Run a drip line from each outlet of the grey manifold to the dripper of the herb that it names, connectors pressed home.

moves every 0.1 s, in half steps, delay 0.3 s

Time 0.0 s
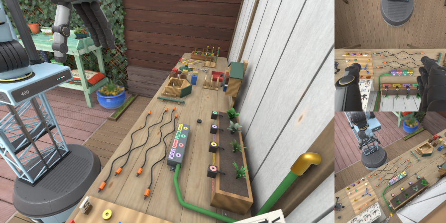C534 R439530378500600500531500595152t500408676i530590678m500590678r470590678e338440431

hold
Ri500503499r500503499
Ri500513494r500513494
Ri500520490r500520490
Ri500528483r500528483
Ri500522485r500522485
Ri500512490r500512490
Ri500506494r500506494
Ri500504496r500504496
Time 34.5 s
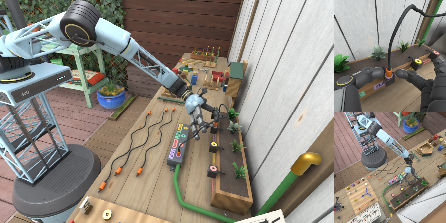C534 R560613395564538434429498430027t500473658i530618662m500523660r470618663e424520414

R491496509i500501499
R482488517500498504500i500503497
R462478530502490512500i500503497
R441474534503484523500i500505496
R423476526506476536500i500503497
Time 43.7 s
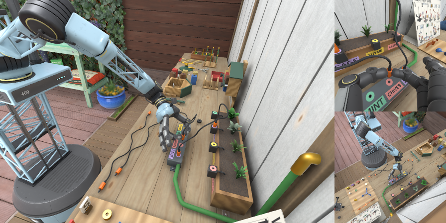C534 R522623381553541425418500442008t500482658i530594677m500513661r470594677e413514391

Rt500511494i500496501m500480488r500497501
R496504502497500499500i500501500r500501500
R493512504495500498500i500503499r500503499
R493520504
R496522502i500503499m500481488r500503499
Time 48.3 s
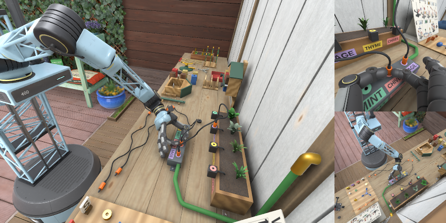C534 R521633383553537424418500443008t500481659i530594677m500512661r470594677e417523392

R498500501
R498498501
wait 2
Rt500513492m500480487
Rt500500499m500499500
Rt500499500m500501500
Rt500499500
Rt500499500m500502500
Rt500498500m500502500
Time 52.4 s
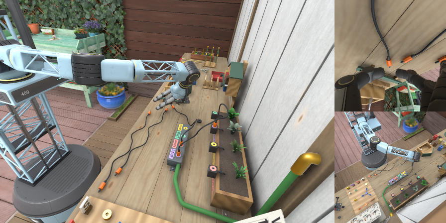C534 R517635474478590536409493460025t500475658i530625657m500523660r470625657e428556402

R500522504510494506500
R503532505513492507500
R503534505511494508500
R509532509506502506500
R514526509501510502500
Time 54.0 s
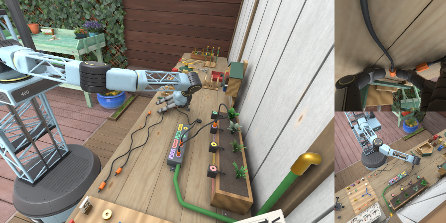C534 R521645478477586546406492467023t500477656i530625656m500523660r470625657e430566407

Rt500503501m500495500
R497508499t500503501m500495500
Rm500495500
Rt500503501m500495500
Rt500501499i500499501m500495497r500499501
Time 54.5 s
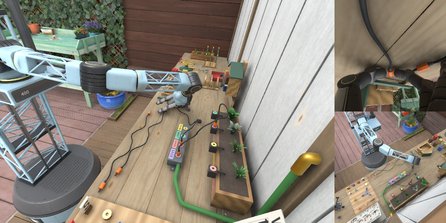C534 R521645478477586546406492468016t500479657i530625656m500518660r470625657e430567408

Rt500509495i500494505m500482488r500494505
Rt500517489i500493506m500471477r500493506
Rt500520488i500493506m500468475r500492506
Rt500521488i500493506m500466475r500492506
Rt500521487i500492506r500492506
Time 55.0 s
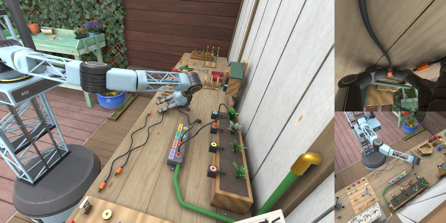C534 R521645478477586546406492467009t500481656i530624657m500514660r470622659e430567408

Rm500466474r500492505
R499500494i500492506m500466473r500492505
R499482482r500492505
R500464454500500496500i500492506r500492505
R502454410493498492500i500492506r500492505
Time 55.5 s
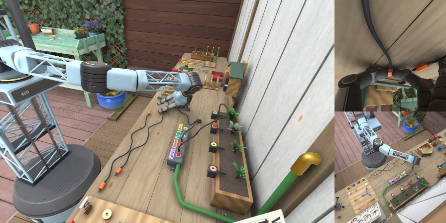C534 R521645477476586546406491467009t500482657i530621659m500514660r470610668e430566408

R502452374482496484500t500519488i500492505m500469476r500492504
R501452363469494476500t500516491i500492505m500473481r500491504
R500452366458492468500t500513493i500492505m500478485r500492503
R499452368450490463500i500492505
R501454368449492464500t500515491i500492504m500474482e446396438
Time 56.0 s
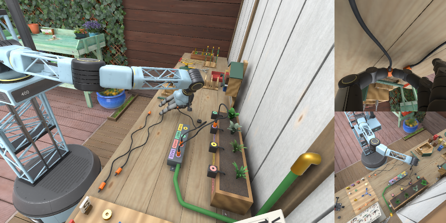C534 R522636457482591538406495467008t500482657i530609668m500514660r470598675e424554393

R500454366449494464500t500517490i500491504m500471479r500501500e446404447
R500456366450494466500t500519488i500492504m500468476r500502499e445406457
R498458367451492468500t500521486i500495502m500466472
R501458368454492470500i500498501
R506462367455494472500
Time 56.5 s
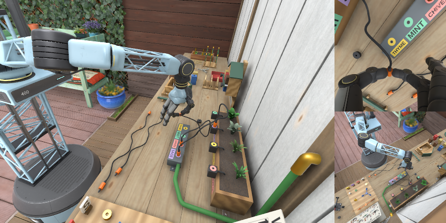C534 R523625422512599496409509459008t500482657i530597675m500514661r470593677e410529377

R511462365455494472500r500501500
R516464366456492474500
R526464368457492475500e476476490
R537468366458492477500e488494491
R547470368458490477500e496504493
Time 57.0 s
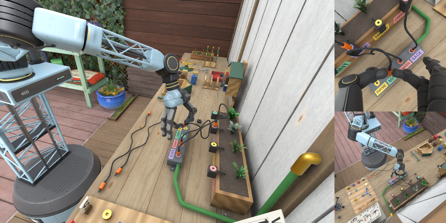C534 R525614386538584461416513448008t500482657i530594676m500514661r470594676e398512372

R554470373457488480500t500523486m500464472e503516494
R557474383458488482500
R556480397464488483500
R544490422470490487500
R526502452482494492500t500523484m500463470
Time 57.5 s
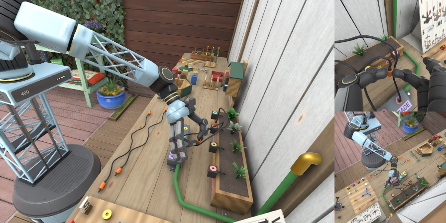C534 R536605352556557440424507435008t500482657i530594676m500514661r470594677e397513370

R514508476491496496500
R506506490t500522485m500464471
R502500495m500464472
Rt500523484m500463470
hold
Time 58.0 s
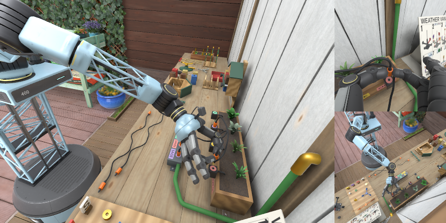C534 R544604338564542435429500430008t500483658i530594676m500514661r470594677e399519369

hold
R502502499503500501500
R502506499506500503500
R502508499508500507500
R500508500508500507500
R501510502506500503500
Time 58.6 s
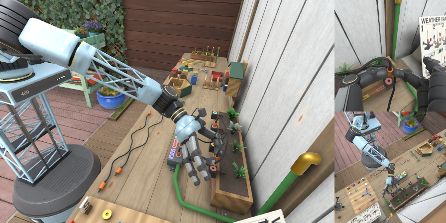C534 R544605337564543436429501430008t500483658i530594676m500514661r470594677e399519369

R500514500t500522485m500464471
R502518499t500520487i500499501m500467475r500499500
R500518500t500517490i500496502m500471480r500495502
R500516500t500514492i500493503m500475484r500494502
R499514498t500512494i500496501m500479488r500497501
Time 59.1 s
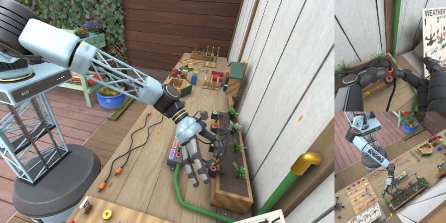C534 R544608337562548438429502430008t500483658i530594676m500514661r470594677e399520368

R500512500i500501500r500501500
R500508500
R500506500i500504498r500503499
hold
R499504498t500513493i500502499m500478486r500502499
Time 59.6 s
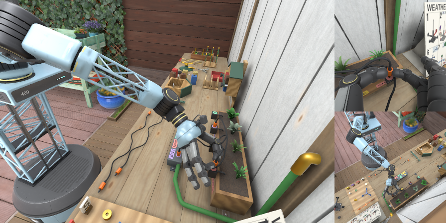C534 R545611337562548438429502430008t500483658i530590678m500514662r470591678e400522368

R500504500t500512493m500480487
R500504500t500513493m500478486
Rt500513492
Rt500514491m500476484
Rt500517490m500473481
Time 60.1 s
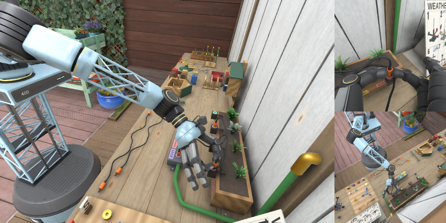C534 R545612337562548438429502430008t500482658i530594677m500513662r470593677e401523368

Rt500519488m500470478
Rt500521487m500467475
Rt500524484i500501500m500463470r500501499
R500504500
R498506501
hold
R498508501
R498506501
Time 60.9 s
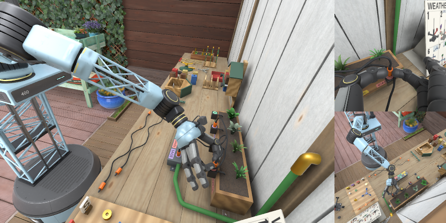C534 R545612337562548438429502430008t500483658i530595676m500514662r470594676e401523368

R498508501
R498510501
R498510501
R500512500
R500512500
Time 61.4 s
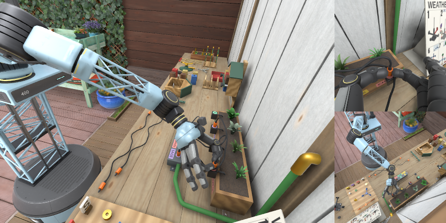C534 R544613338562548438429502430008t500483659i530595677m500514662r470594676e401523368

R500514500
R500516500
R500516500
R500516500
R500514500
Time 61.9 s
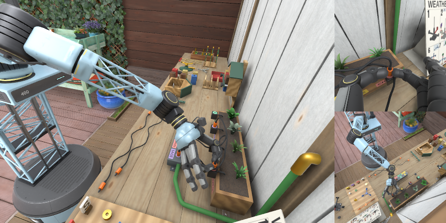C534 R544614338563547438429502430008t500483659i530595677m500514662r470594676e401524368

R500514500
R500514500
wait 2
R500508500
R500502500
R500500500
R500498500
R500496500
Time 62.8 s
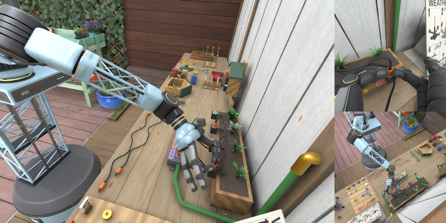C534 R544615338562548438429502430008t500483659i530595677m500514662r470594676e401524368

Rt500522486i500498500m500466474r500498501
Rt500519488i500496501m500470478r500495502
Rt500518488i500497501m500470479r500497502
Rt500519488i500499500m500469478r500500501
Rt500513491i500509496m500478484r500509496
Rt500501496i500517491m500495493r500523487
Rt500493499i500524486m500508498r500522487
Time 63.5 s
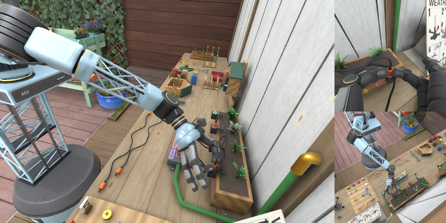C534 R544614338562548438429501430008t500483659i530592677m500514662r470592678e401524368

Rt500492499i500519488m500510498r500516490
R498498501t500491501i500514490m500511501r500514489
Rt500495501i500510493m500506501r500511491
Rt500498500i500507494m500501500
hold
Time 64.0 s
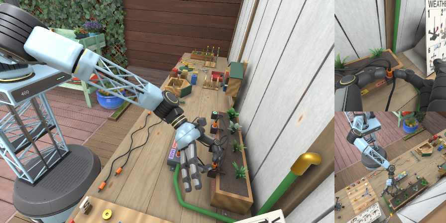C534 R544614338562548438429502430020t500477657i530616664m500520659r470615665e401523368

Rt500501500i500502498m500499500r500501499
R497498504
R484488518501502502500
R468478538506504506500e485464501
R449472571513510516500e486448512
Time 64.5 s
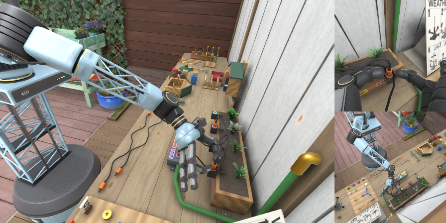C534 R544614338562548438429502430026t500474658i530624657m500523660r470625657e401523368

R440478599522516524500e492446523
R442486615531524531500e503466526
R443494617538528536500e513488525
R441504618542530539500e522502524
R439508624545532537500e527512524
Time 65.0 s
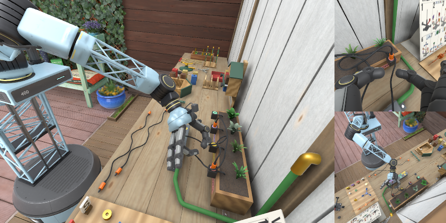C534 R533609354551561439423501436025t500475658i530625656m500523660r470625657e398514370

R440514628547534532500
R440522624547536529500
R439528622548538526500
R437534623548538522500
R435538619548538517500
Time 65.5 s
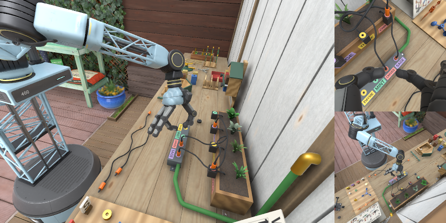C534 R517611385515590459409496459025t500475658i530625656m500523660r470625657e402513376

R433540616548538513500
R433542616548538508500
R433544616546538505500e471546443
R431544617546538500500
R431544617544540497500
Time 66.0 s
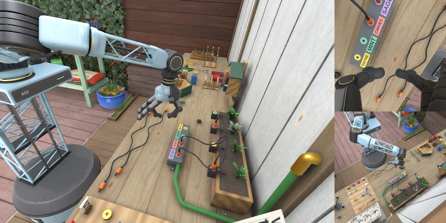C534 R500620416494600496401493489025t500475658i530625656m500523660r470625657e403520373

R434542609540538494500
R440536599536536492500
R457532571527528492500
R474528541519518494500
R490520519512508496500
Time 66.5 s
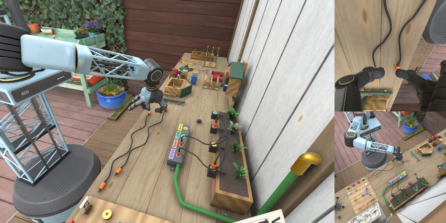C534 R482632448503594534403495524025t500475658i530625656m500523660r470625657e393530357

hold
hold
hold
R499514503501496502500
R499526507502492504500
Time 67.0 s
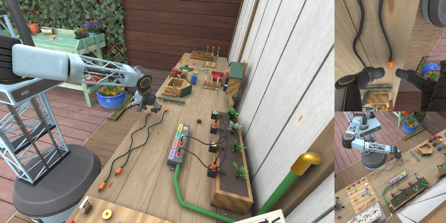C534 R478636453509591541405495532025t500475658i530625656m500523660r470625657e390532354

R499538507502492504500
R500540504501494502500
R499532503
R499520503
hold
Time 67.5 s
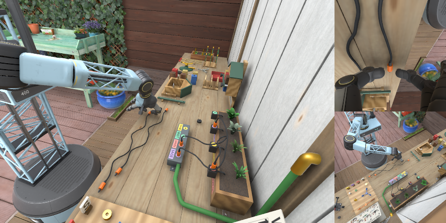C534 R478643455505590543404493527025t500475658i530625656m500523660r470625657e393539354

R498506501
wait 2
Rm500498500
R497506499t500503501m500495500
hold
Rt500503501m500495500
